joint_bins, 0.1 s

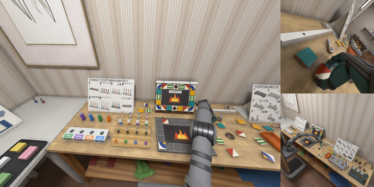R joints 17 56 -18 53 -22 54 71, 566 -343 14, 0 -1 -100, 7 -100 1, 40, tips 13 14 104, 18 66 105, 3 66 105. Torso joints 364. Base. Camera 29 164 615, 83 6 -55, 7 -100 0

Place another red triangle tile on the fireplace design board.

128 125 128 126 129 132 125 76 128 128 128 128 126 128 129 126 128 128 128 128 128
